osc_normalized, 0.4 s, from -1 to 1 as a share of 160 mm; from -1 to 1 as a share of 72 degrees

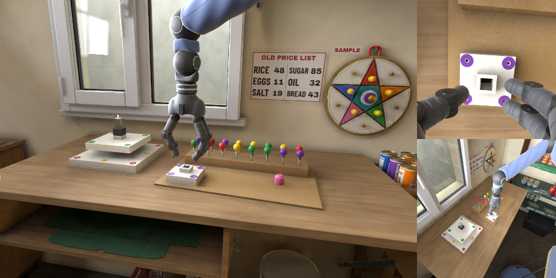R 642 -293 943, -1 1 -100, -7 -100 -1, 46, tips 0 -35 176, 15 33 178, -15 34 178. Base. Camera -103 -498 1196, 95 18 -26, 19 -98 2

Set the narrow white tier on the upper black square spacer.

[0.000, -0.001, -0.200, 0.000, 0.000, 0.000, 0.39, 0.000, 0.000, 0.000, 0.000, 0.000, 0.000, 0.000, 0.000, 0.000, 0.000, 0.000, 0.000]
